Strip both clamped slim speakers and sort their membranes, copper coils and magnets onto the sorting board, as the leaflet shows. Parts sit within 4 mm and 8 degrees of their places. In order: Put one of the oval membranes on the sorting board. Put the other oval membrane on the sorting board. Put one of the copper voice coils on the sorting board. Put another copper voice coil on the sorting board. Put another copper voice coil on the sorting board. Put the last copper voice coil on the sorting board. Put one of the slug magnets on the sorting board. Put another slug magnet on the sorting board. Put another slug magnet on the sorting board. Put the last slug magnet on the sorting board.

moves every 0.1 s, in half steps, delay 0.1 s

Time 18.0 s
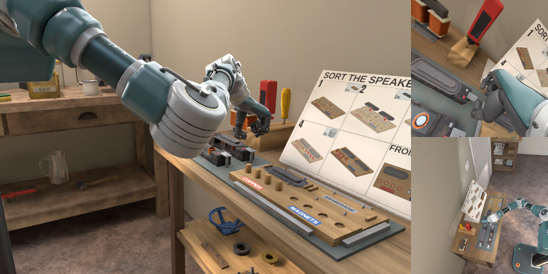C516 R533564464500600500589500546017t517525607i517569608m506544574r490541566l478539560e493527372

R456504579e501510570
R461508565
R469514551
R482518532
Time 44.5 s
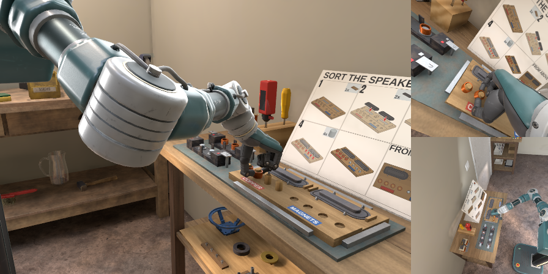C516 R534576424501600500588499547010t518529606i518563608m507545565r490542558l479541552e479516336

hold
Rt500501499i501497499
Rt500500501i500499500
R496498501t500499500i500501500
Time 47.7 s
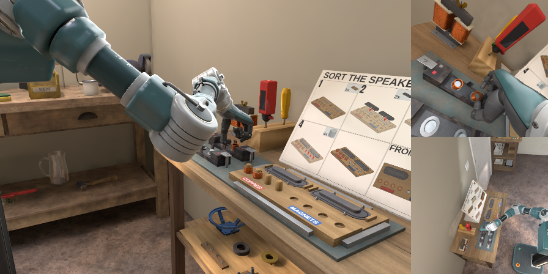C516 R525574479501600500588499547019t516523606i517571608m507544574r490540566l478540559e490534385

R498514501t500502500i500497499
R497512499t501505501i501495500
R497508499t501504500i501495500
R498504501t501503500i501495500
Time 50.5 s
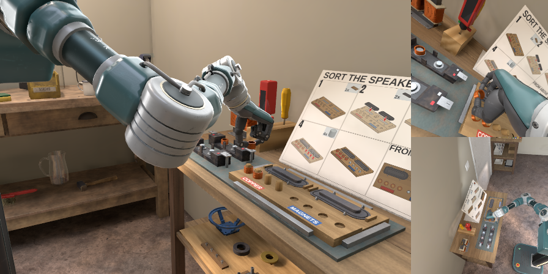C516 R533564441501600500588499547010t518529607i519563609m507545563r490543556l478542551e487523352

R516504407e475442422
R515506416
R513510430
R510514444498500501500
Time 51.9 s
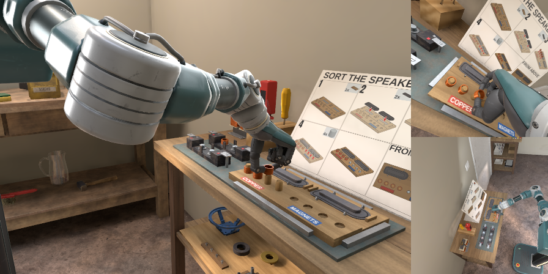C516 R538570415500600500588500547010t518529607i519563609m507545563r490543556l478542551e478508331

R498508501
R496510501
R496508501
R498508501
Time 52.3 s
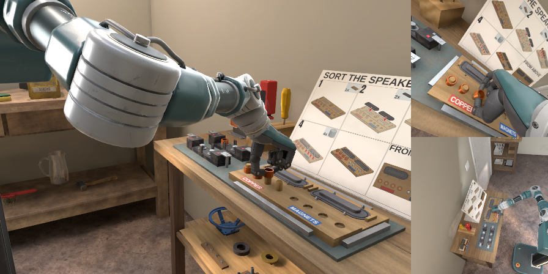C516 R538572415500600500588500547010t518529607i519563609m507545563r490543556l478542551e478509331

R498508501
R498510501
R498510501
R496508501
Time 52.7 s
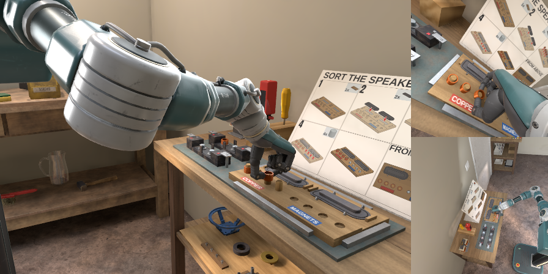C516 R538574415500600500588500547010t518529607i519563609m507545563r490543556l478542551e478510331

R496508501
R498506501
R498504501
hold
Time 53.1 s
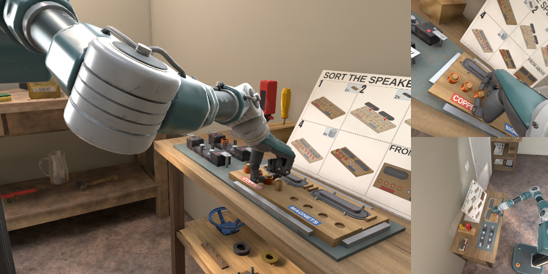C516 R538576415500600499588500547010t518529607i519563609m507545563r490543556l478542551e478511332

hold
Rt500505498i500493497
R498498501t500502499i500497499
Rt500499500i500501500
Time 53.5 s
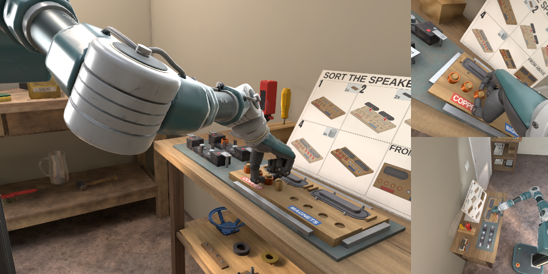C516 R538576415500600500588500547010t518529607i518563609m507545563r490543556l478542551e478511332

Rt500498500
Rt500497500i501502500
Rt500497500i500502500
R496496501t499495500i499506499m500500502r500499501l500499501
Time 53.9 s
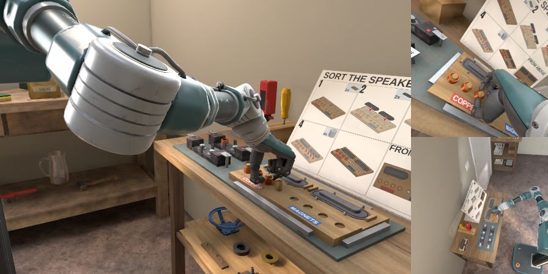C516 R538576415500600499588500547013t518527607i518565609m507545563r490543556l478542551e478511332

R496484501t499497500m500499505r500499502l500500503
R497468503m500498507r500498506l500499504
R492460520i499501500m500499507r500499504l501497504
R485460541m499500506r500499506l501498504
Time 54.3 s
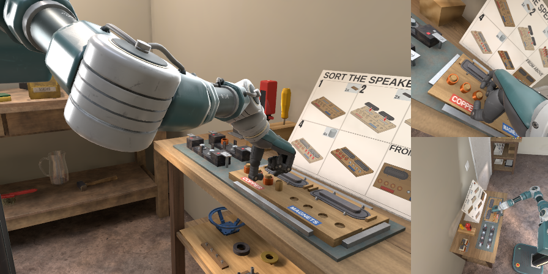C516 R538573415501600500588500547019t517523607i518571608m507544568r490542559l478541554e478510331

R478468571r500499505l501499504
R475480591r500499503l500500502
R472490601m500500501r500500502l500500502
R470494602
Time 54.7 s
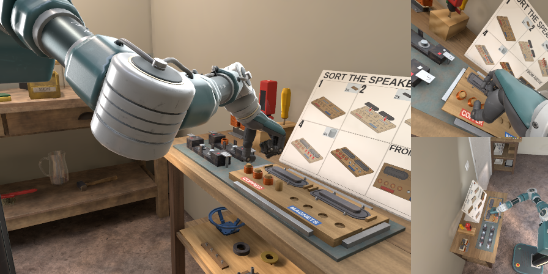C516 R535567429500600500588500547019t517523607i517571608m506544574r490540565l479539559e482516340

R470496602e525542584
R470498602e523536589
R471498604e520534593
R471498604e514530595
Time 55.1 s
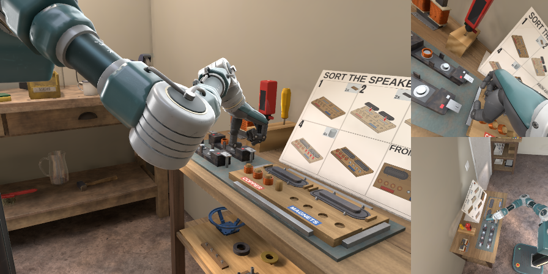C516 R529566451500600499588500547019t517523607i517571608m506543574r490540566l478539560e488526359

R470500602e510524596
R470502602e506520595
R471504597e501516593
R472508590502500499500e496512586
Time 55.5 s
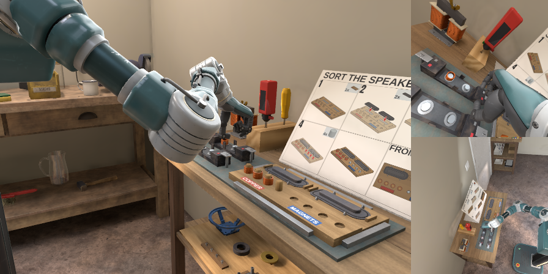C516 R523566474500600499588500548019t517523607i517571608m506543574r490540566l478539560e491532380

R478514576
R483520559
R489522536
R493524515
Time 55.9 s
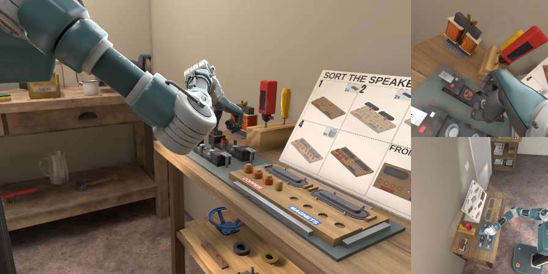C516 R519570490500600500588500547019t517523607i517571608m506543574r490540566l478539560e489534396

R495516504
hold
R498500501
hold
hold
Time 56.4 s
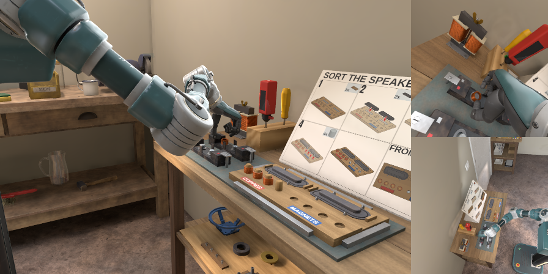C516 R518573492500600500588500548019t517523607i517571608m506543574r490540566l478539560e488536398

hold
R497504499
R497510499
R497514499
R498514501t500503500i500497500
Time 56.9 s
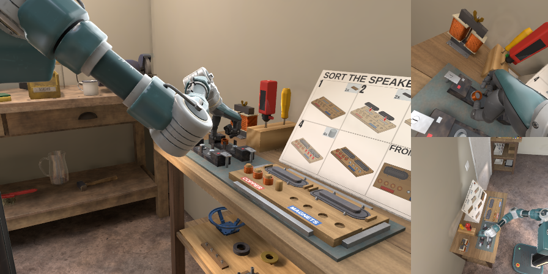C516 R518575492500600500588500548019t517523607i517571608m506543574r490540566l478539560e488536397

R498512501t501505500i501495500
R498508501i501495500
Ri501495500
Rt500502500i501495500
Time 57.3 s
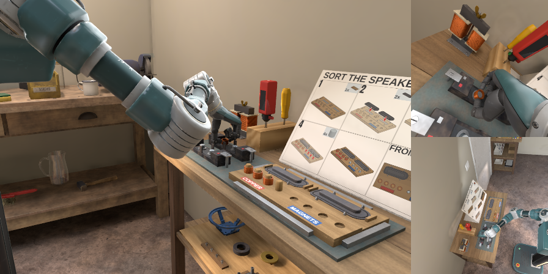C516 R518577492500600500588500548012t518527607i518566608m506543574r490540566l478539560e487537397

Rt499497500i500495500
Rt500499499i500498499
R496498501t500503498i500496497m500500498r500500498l501500498
R496496501t500508497i501494496m500500497r500500497
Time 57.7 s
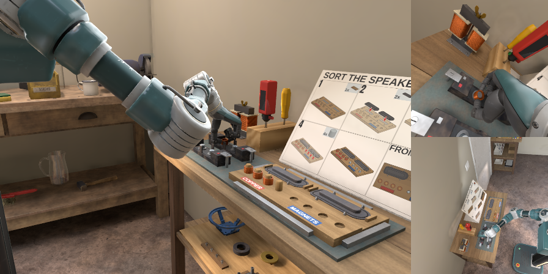C516 R518577492500600500588500548012t517526607i518563608m506543574r490540566l478539560e487537397

Rm500500497r500500497l501500497
R498494501t500507498i501492497m500500497r500500497
Rm500500497r500500497l501500497
Ri502491496m500500497r500500497
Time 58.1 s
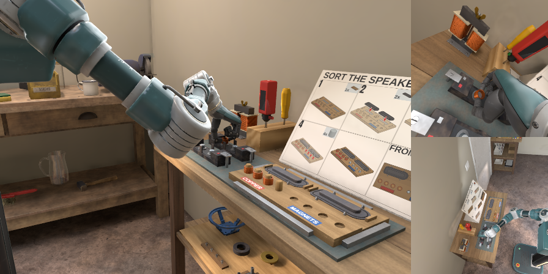C516 R518576492500600500588500548009t517529606i518563608m506544570r490540562l479539556e487537397

Rm500500497r500500497l500500498
Rm500500497r500500497l500500498
R496498501
R496484501m500500497r500501498l500501498
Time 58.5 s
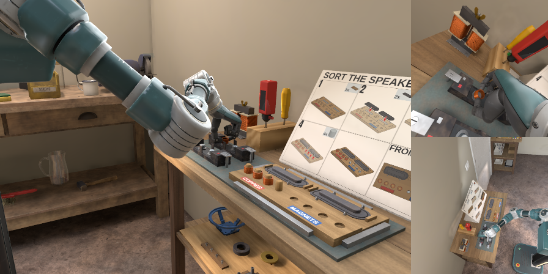C516 R518576492500600500588500548009t517529607i518563608m506544566r490540559l479539553e487537397

R497468497
R502456482
R508454463i501491496m500501499r499501499l500501499
R518462436e518480443
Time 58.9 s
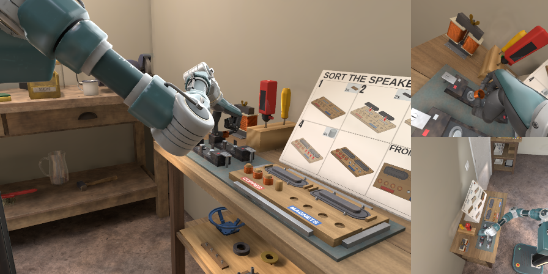C516 R519569490501600500588499548009t517529607i518563608m506544564r491541557l479540552e488535396

R523476415e514480419
R526486404r500502499l500501500e505482407
R525492402e498482405
R527496402e494478405
